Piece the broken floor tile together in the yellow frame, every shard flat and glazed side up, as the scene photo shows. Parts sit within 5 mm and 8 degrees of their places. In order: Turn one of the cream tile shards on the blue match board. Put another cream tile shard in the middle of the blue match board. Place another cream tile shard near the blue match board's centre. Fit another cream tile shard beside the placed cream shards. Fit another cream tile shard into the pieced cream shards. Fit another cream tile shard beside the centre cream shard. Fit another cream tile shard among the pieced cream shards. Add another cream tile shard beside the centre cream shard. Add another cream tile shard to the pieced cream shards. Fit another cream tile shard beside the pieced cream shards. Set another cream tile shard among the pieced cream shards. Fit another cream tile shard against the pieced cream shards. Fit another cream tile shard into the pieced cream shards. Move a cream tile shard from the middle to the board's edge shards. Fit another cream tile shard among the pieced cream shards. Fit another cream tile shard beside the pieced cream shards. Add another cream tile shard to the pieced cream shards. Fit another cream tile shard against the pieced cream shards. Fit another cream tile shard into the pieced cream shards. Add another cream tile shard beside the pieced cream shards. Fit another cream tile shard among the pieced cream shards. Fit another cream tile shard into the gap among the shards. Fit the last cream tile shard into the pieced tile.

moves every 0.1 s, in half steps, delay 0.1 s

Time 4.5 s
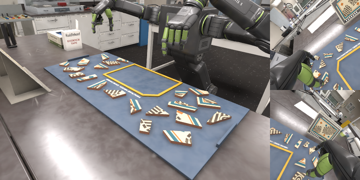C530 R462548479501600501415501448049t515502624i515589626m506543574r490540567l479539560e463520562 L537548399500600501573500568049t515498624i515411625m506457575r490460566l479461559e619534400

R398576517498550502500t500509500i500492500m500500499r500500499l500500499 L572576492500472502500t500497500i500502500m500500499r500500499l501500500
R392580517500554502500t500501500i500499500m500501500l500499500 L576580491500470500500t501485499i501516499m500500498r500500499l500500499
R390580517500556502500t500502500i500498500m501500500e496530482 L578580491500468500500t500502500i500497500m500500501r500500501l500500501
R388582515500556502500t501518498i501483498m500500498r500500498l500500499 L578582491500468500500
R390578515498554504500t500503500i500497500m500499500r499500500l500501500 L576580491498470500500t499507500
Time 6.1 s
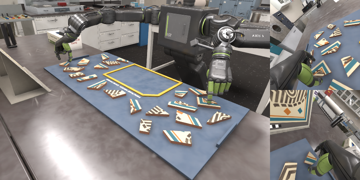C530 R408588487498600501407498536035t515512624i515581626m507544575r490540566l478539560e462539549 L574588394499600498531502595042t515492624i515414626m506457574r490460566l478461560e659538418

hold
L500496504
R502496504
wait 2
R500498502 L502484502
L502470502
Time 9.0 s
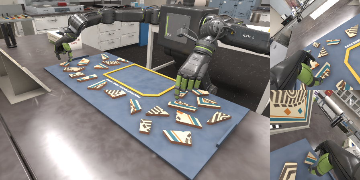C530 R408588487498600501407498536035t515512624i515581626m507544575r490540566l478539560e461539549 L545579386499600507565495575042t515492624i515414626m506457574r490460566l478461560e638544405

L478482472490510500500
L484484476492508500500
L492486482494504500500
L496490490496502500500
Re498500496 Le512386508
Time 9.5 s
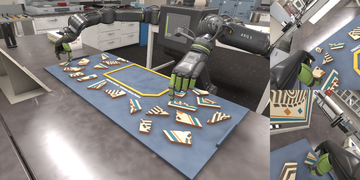C530 R408588487498600501407498536035t515512624i515581626m507544575r490540566l478539560e461539549 L541576378500600500571500571042t515492624i515414626m506457574r490460566l478461560e632545403

L502498502498500500500e512338516
Re500494496 L510500498e516366518
Le518402518
hold
hold
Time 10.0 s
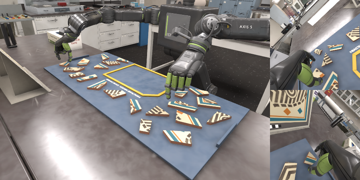C530 R408588487498600501407498536035t515512624i515581626m507544575r490540566l478539560e461538549 L539576379500600500572500569042t515492624i515414626m506457574r490460566l478461560e633529404

hold
R500504504500502500500
R498508506
R498508506
R500508508
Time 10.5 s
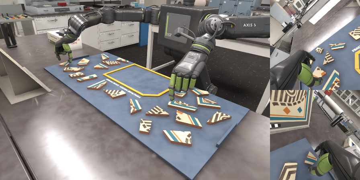C530 R408589487498600501407498536035t515512624i515581626m507544575r490540566l478539560e461539549 L540576378500600500571500570042t515492624i515414626m506457574r490460566l478461560e634525405

R502508506
R502510504
R500510504
R500510504500502500500
R500508504
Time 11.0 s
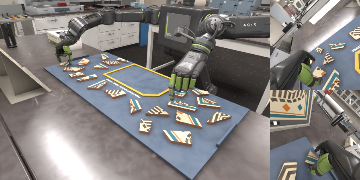C530 R408592488498600501407498537035t515512624i515581626m507544575r490540566l478539560e461540550 L541576378500600500571500570042t515492624i515414626m506457574r490460566l478461560e634525405

R502508502
hold
R502502502
R500504502
R500504502
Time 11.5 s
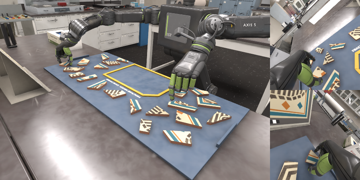C530 R408594488498600501407498537035t515512624i515581626m507544575r490540566l478539560e461541550 L540576378500600500571500570042t515492624i515414626m506457574r490460566l478461560e634525405

R500502502
R500498502
Rt501500500
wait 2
R502498504
hold
Rt500510500i500491500 L506498504500498500500
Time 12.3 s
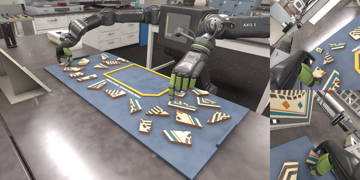C530 R408594488498600501407498537035t515512624i515581626m507544575r490540566l478539560e461542549 L540576378500600500571500570042t515492624i515414626m506457574r490460566l478461560e634525405

R502498502502498498500t499512500i500488500 L518502510500494500500
Rt500511500i501488500 L536510518500486500500
R502498500t500510500i500493500 L560520526498476500500
R502498502t501501499i501495499m500500499r500500499 L580524535498468502500
Rt501505499i501491498m500500497r500500497l501500497 L588526539500464502500
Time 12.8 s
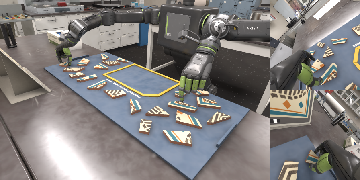C530 R408594488499600502407499536021t514522625i515572626m507544574r490540566l478539560e461542549 L551580383500600499560501580042t515492624i515414626m506457574r490460566l478461560e641529407

L588524539500464500500
R500498502t501510498i501491498m500500497r500500497 L586516539500466498500
Rm500500497r500500497l500500498 L576512535500470500500
L554522526500478500500
R500492502t500508499m500500497r500500497l500500498 L532524516500488498500
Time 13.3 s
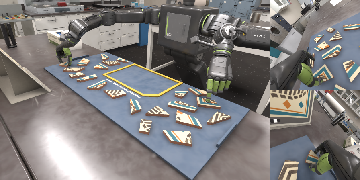C530 R408594488499600502407499536022t515520624i515570626m507544570r490540562l479539557e462542549 L572585391498600499535502594042t515492624i515414626m506457574r490460566l478461560e658543417

R500478502m500500497r500500497l501501498 L514514508
R500468502500498500500
R502470504500490500500m500500497r500501498l500501498
R502478504498476500500
R504484504498458500500
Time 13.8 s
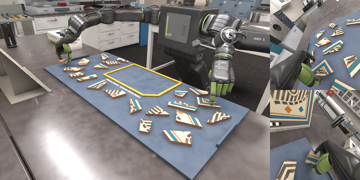C530 R408589488499600502406499533022t515520625i515570625m507544566r491540559l479540553e461540550 L576588393499600499530501595042t515492624i515414626m506457574r490460566l478461560e660545419

R506490504500442500500i501492499m500501499r499502499l500501499
R506494502500428500500e498498566
R506496502498420500500 L500498502
R506496504498416500500
R508498504498416498500
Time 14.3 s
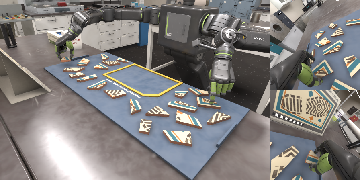C530 R410587488499600501405499468022t515520625i515570626m507545564r490543557l478542552e460539566 L576588393499600499530501595042t515492624i515414626m506457574r490460566l478461560e660545419

R506500502498416498500
R504500502498420498500
R504502502498428500500e500506506
R504504502498442500500
R504508502498462500500
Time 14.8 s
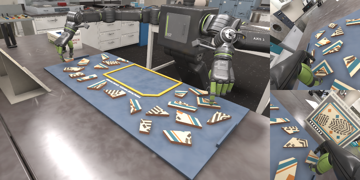C530 R411588488500600500451500413022t515520625i515570626m507545564r490543557l478542552e461542574 L576588393499600499530501595042t515492624i515414626m506457574r490460566l478461560e660545419

R504510500498478500500
hold
hold
R502498502
hold
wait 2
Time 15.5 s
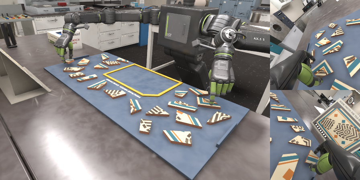C530 R412590488500600499464499407022t515520625i515570626m507545564r490543557l478542552e461544573 L576588393499600499530501595042t515492624i515414626m506457574r490460566l478461560e660545419

R502498504
hold
hold
Rt502509499
hold
R500498502
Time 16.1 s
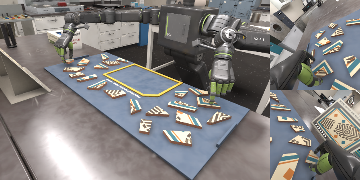C530 R412590488500600499464499407022t515520625i515570626m507545564r490543557l478542552e461544574 L576588393499600499530501595042t515492624i515414626m506457574r490460566l478461560e660545419

R496500498500500498500
R494504494
R496504494
R498502498
R500504502
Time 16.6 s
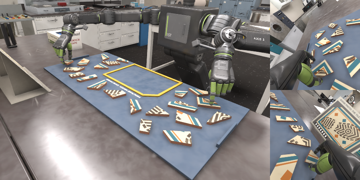C530 R411591487501600499464499407022t516521625i515570626m507545564r490543557l478542552e461545571 L576588393499600499530501595042t515492624i515414626m506457574r490460566l478461560e660545419

R502510502t500508498
R502512502
R500510502
R500506502
R502502502
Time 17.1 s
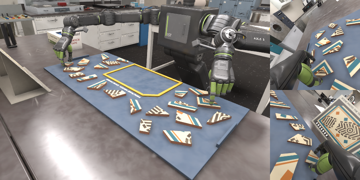C530 R410594487501600499464499407022t516520624i515570626m507545564r490543557l478542552e461546571 L576588393499600499530501595042t515492624i515414626m506457574r490460566l478461560e660545419

hold
hold
Rt500507499i501493498
Rt500503500i500497500
Rt500499500i500501500
Rt500497500i500503500
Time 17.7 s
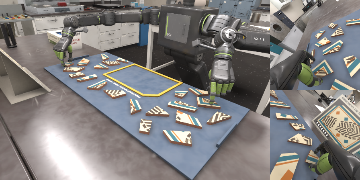C530 R411594487501600499464499407023t516520624i515571626m507545564r490543557l478542552e461546571 L576588393499600499530501595042t515492624i515414626m506457574r490460566l478461560e660545419

Rt500495500i500504500
Rt500495500i500507500m500499504r500500502l500499502
Rt500499500i500505500m500499507r500500504l501497503
Ri500502499m500499507r500498506l501498504
Rt499501500m500500505r500500504l500500502
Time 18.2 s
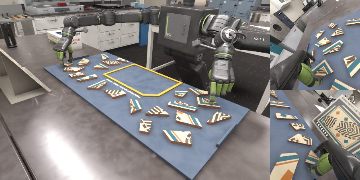C530 R411594487501600499464499407031t516515624i515578626m507544568r490542559l478540554e461546571 L576588393499600499530501595042t515492624i515414626m506457574r490460566l478461560e660545419

Rm499500503r500500502l500500502
Rr500500502l500500502
R500490502m500500501
R500482502m500500501l500500502
R502472502r500499501
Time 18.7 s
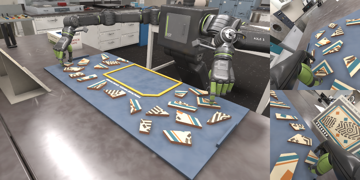C530 R410593487501600499464499407030t515516624i515578625m506543573r490541564l478539558e461546571 L576588393499600499530501595042t515492624i515414626m506457574r490460566l478461560e660545419

R502466502
R500474502r500499501l501500501
R502490502
hold
hold
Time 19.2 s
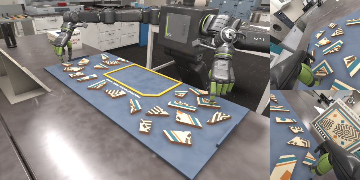C530 R411588487501600499464499407030t515516624i515578625m506543574r490540566l479539560e460544571 L576588393499600499530501595042t515492624i515414626m506457574r490460566l478461560e660545419

R500498502500508500500t500496500i500504500 L500498502
R502496502500518500500t500495500i500505500 L498498502
R502496502500534500500 L496498504
R504496502500550500500 L496498504
R504496502500566502500 L496498504498502500500
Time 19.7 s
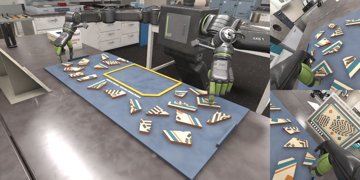C530 R411588487501600499446500416037t515511624i515582625m506543574r490540566l479539560e461543573 L575588394499600499530501595042t515492624i515414626m506457574r490460566l478461560e660544418

R504498502500578502500e500500488 L496498504
R504498500500584500500
R504500500500588500500
R504500500502590500500e496490436
R506498500502588500500
